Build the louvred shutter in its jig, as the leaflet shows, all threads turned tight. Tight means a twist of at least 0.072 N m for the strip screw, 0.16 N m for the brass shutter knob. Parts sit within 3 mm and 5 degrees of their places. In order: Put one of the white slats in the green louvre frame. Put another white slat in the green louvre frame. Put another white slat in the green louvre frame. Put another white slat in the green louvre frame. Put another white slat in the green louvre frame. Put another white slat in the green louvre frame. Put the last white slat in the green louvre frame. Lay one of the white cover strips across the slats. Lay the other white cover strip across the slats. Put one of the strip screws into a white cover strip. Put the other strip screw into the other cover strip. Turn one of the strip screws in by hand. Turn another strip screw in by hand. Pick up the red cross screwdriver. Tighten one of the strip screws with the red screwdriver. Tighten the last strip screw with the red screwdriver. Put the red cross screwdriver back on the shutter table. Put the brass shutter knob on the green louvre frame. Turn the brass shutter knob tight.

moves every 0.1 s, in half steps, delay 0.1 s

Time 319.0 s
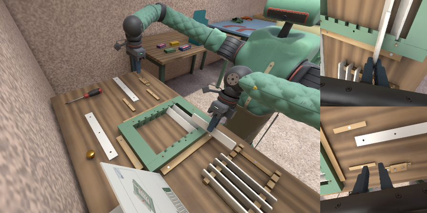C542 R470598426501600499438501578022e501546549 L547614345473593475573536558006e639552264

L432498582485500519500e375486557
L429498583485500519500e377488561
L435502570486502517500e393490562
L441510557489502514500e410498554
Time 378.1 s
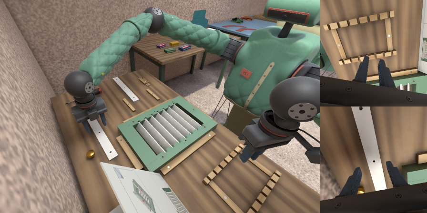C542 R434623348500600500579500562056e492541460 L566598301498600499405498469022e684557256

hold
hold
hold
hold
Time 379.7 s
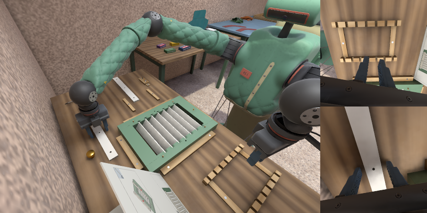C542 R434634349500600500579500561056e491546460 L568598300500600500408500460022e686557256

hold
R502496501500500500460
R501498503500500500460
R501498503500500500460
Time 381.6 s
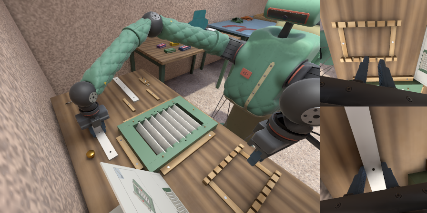C542 R434634349500600500579500561035e491546460 L569597300500600500408500460022e686557256

R501460503
R503420502500496500500
R509396504499478502500e510470495
R524404506499458502500e509472501
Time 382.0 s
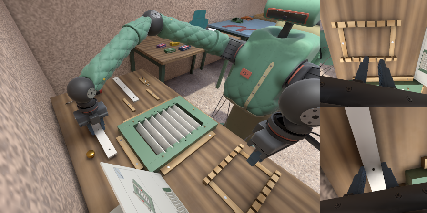C542 R434627349500600500579500562035e491543460 L568598300500600500408500460022e686557256

R555434512500448500500e505478515
R585466517501446498500e501484527
R604488520501444498500e499488535
R611496520498446499500e498490532
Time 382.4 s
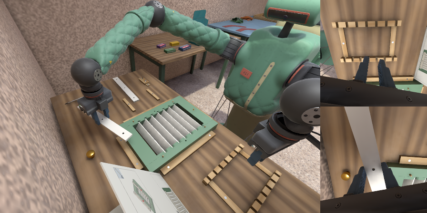C542 R447612351499600500550501587035e493533470 L569597300500600500408500460022e686557256

R616498520498446499500
R616498520501446498500
R616498520501446498500
R618498520501446498500e500498514
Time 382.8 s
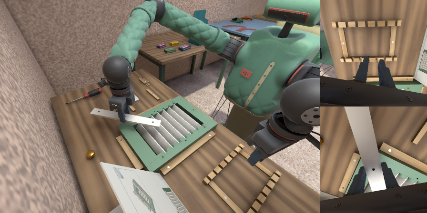C542 R471613355499600499512501599035e493530479 L569597300500600500408500460022e686557256

R613498516501446498500e501496506
R613496509501446498500e500500496
R610498495500444500500e499506480
R606498483500446500500e500508464
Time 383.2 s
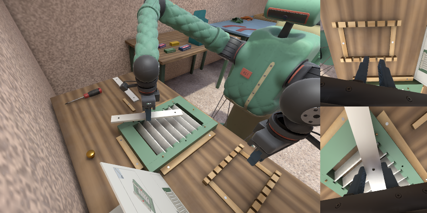C542 R491612357500600500478500598035e494528481 L569597300500600500408500460022e686557256

R598498466501446498500e503508444
R593498453499450497500e504510431
R591498437498468499500e511508414
R585498431e516504405
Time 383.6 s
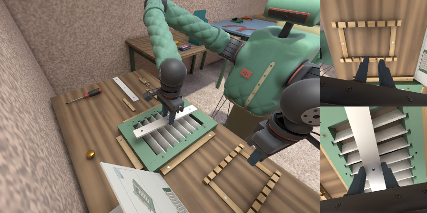C542 R512613350500600500443500582035e495528473 L569598300500600500408500460022e686557256

R568506439500498500500e516508413
R552516453e512514429
R531532475e503524452
R512540493e495530471
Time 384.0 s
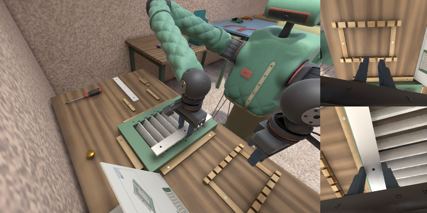C542 R528615336500600500438500579035e499528455 L569598300500600500408500460022e686557256

R503530502e493526481
R501510503
hold
hold
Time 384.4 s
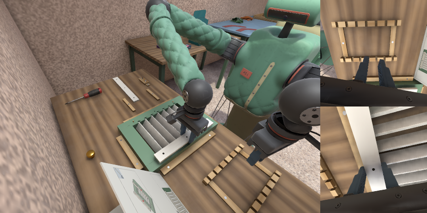C542 R528621336500600499438501579035e498530454 L568597300500600500408500460022e686557256

R501500503
R498506503500502500500
R498510503
R501510503
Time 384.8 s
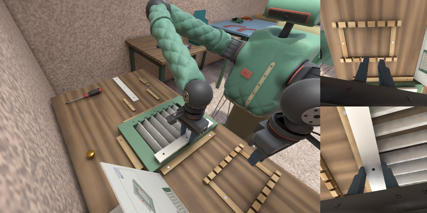C542 R528622336500600500439500579035e498531454 L569597300500600500408500460022e686557256

R502508501
R501508503
R501504503
hold
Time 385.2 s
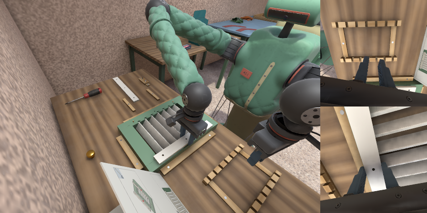C542 R528624336500600500439500579035e498532453 L569597300500600500408500460022e686557256

hold
R501498503500500500513
hold
hold
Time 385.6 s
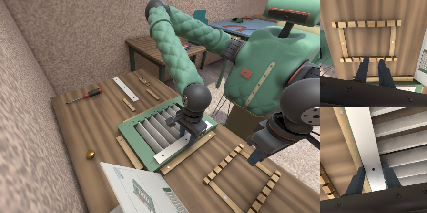C542 R528625336500600500439500579048e498532453 L569597300500600500408500460022e686557256

hold
R501494503
R501476503
R500456504500502500500
R495434511500514500500e510472511
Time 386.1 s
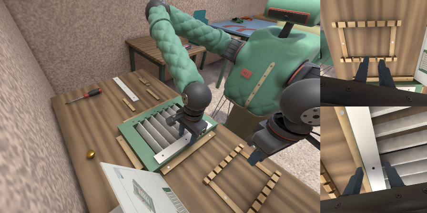C542 R528622336500600500439500579048e498532454 L568597300500600500408500460022e686557256

R485424523500528500500e511462524
R464442548499536502500e500472548
R443470573500538500500e489490569
R432492587500536500500e484502580
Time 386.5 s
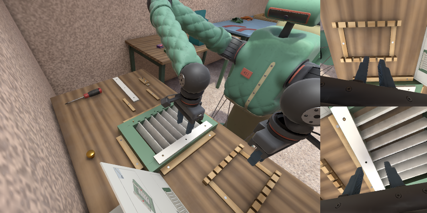C542 R521610345500600500459500591048e499523466 L569597300500600500408500460022e686557256

R428498589500536500503e483506585
R428500589500536500500e484508583
R430498590500538500500e490506582
R432498590500536500500e492510578
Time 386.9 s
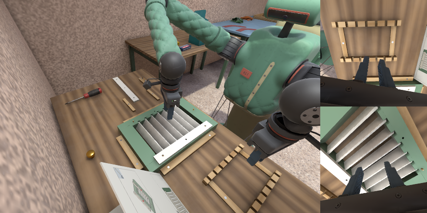C542 R508610360500600499481501598048e497523481 L568597300500600500408500460022e686557256

R427498594500536500504e494514582
R427498591500536500500e497514579
R428500589500536500500e498516573
R428498589502536501500e499516571
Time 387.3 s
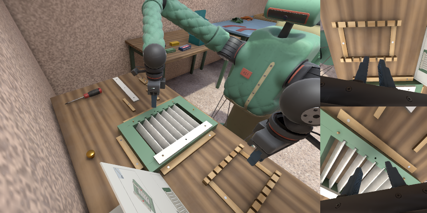C542 R493610379500600499508501600052e496524501 L569597300500600500408500460022e686557256

R430498590502536501500e502518570
R428500592500538500500e505520570
R428500592500538500503e501534572
R426498592500538500500e498544570
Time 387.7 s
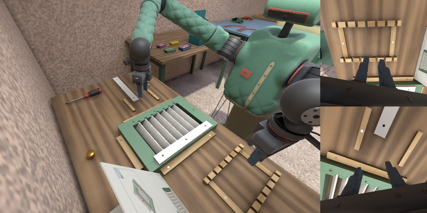C542 R478611398500600499534501594052e498527518 L569597300500600500408500460022e686557256

R430500590500536500500e493562567
R430500590500536500500e498556565
R427500591502536501500e503542557
R427498591502536501500e509526549
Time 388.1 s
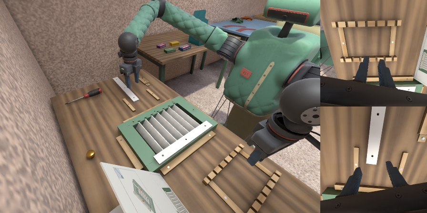C542 R461611418500600499560501580055e499538539 L568597300500600500408500460022e686557256

R432500587500536500500e507534545
R439510580500536500500e504538538
R450524566502534501500e501532524
R468548541502522501500e489548510
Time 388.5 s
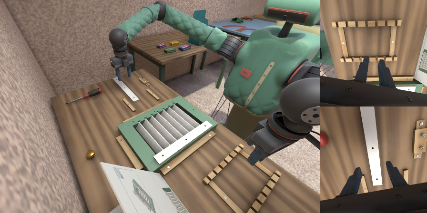C542 R449613433500600499577500564055e501544548 L568597300500600500408500460022e686557256

R486564517e483554501
R498550503
hold
hold
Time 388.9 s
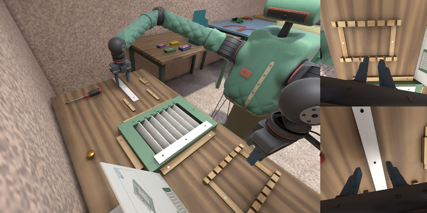C542 R445624437500600500581500559055e500552551 L568597300500600500408500460022e686557256

R504494500
hold
hold
R502498497
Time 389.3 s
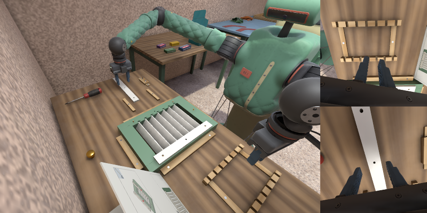C542 R446623437500600500581500559055e500552551 L568597300500600500408500460022e686557256

hold
hold
hold
R506522499
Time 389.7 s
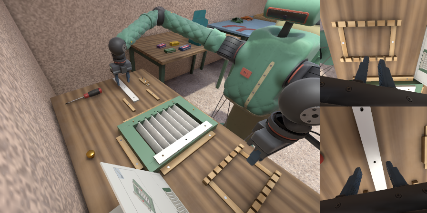C542 R446623437500600500581500559055e500552551 L568597300500600500408500460022e686557256

R506544499500502500500
R504550500
R504538500
R504520500
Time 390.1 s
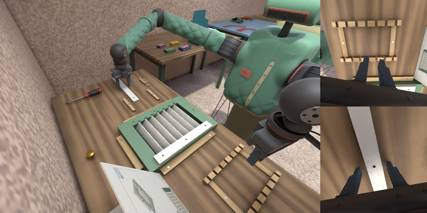C542 R446633436500600500581500558055e499556550 L568597300500600500408500460022e686557256

R503504499
R502498501
R502496501500500500460
R502496501500500500460
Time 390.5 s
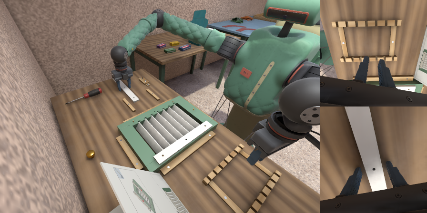C542 R446634436500600500581500559055e498556550 L568597300500600500408500460022e686557256

R503496499500500500460
R503498499500500500465
hold
hold
R502458501e499484490
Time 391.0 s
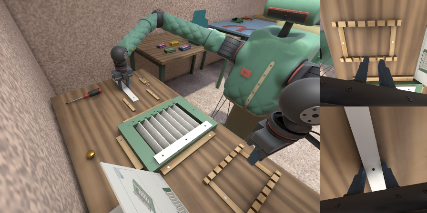C542 R446634436500600500581500559035e498556550 L568597300500600500408500460022e686557256

R503420499500496500500e502474489
R507398493499478502500e503468488
R517408485500458500500e499472483
R534434462500446500500e490478467
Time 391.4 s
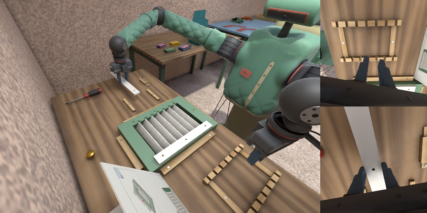C542 R448617435500600499571501570035e500550551 L568597300500600500408500460022e686557256

R551466440500444500500e482480450
R566488424500444500500e478480438
R571492417500446500500
R575496413500444500500
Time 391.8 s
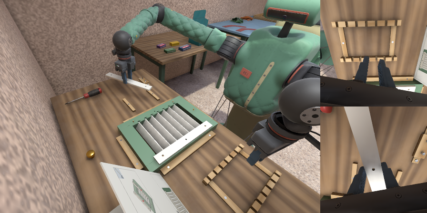C542 R458613423500600500542500591035e498547544 L568597300500600500408500460022e686557256

R573496416500446500500
R576498416500444500500e476488423
R572496418498446499500e478488419
R573498416498444499500e479490415
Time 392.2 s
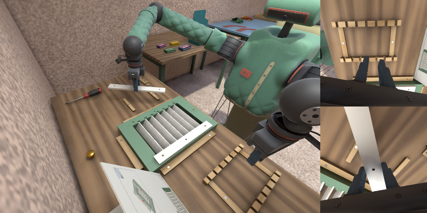C542 R473612405500600500504500600035e494544531 L568597300500600500408500460022e686557256

R572498418500446500500e480494413
R571496417500446500500e482494410
R569498419500446500500e485496409
R560508434498446499500e486506422
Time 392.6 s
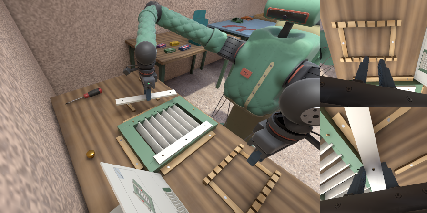C542 R488612387500600500464500593035e491541515 L568597300500600500408500460022e686557256

R542518453498450499500e488514442
R524534475498466499500
R508542495
R502528504
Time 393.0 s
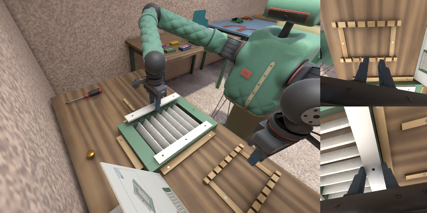C542 R495618378500600500439500579035e489542503 L569597300500600500408500460022e686557256

R501508503
hold
hold
hold
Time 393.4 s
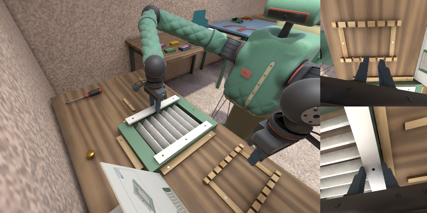C542 R495621378501600500439501579035e488544503 L569597300500600500408500460022e686557256

hold
R500498504
R498498506
hold
hold
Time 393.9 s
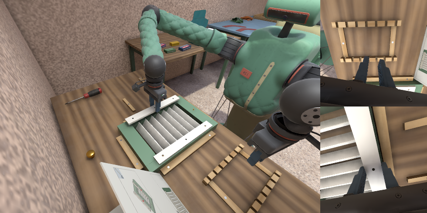C542 R495621378501600500439501579035e488545503 L568597300500600500408500460022e686557256

hold
R502500504499500502500
R502506504
R501508503
R501510503
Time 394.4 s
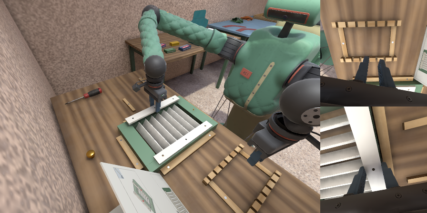C542 R495622379500600499439500579035e488545504 L569597300500600500408500460022e686557256

R501510503
R501510503
hold
hold
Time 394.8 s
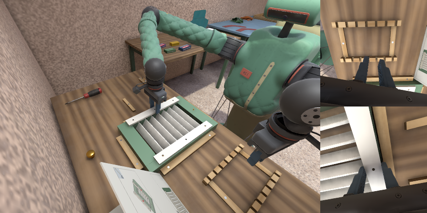C542 R495625378500600499439501579035e487546503 L569597300500600500408500460022e686557256

hold
R501498503501500503513
hold
R501498503500500500500
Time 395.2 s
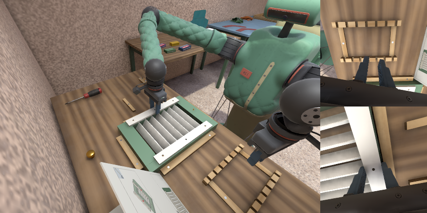C542 R495625378499600500439500579038e487546503 L569597300500600500408500460022e686557256

hold
R501486503
R501468503
R500446507e506480502
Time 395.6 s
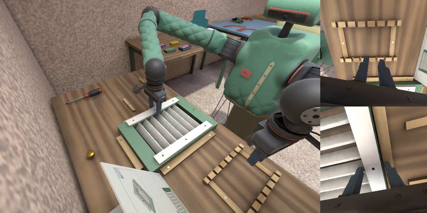C542 R495622379500600500439500579048e488545503 L568597300500600500408500460022e686557256

R497428515500498500500e509474508
R493432536500498500496e509482530
R485460567500496500500e508502558
R479486591500496500492e509516582
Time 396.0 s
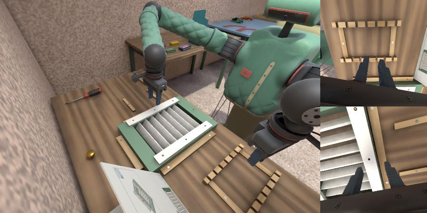C542 R493610386499600500438500578044e490541512 L569598300500600501408500460022e686557256

R477500602e510526588
R477504602500498500496e513528590
R477506605500496500500e518530590
R477504605500496500496e522530591
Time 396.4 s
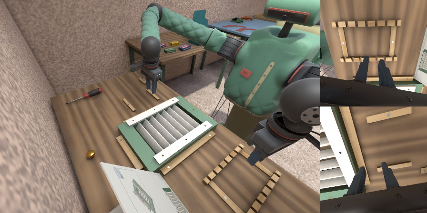C542 R489611404499600499436500577036e493544528 L568597300500600500408500460022e686557256

R476502603e526530588
R477504602501498498496
R476504603501496498500
R479504603502496501496
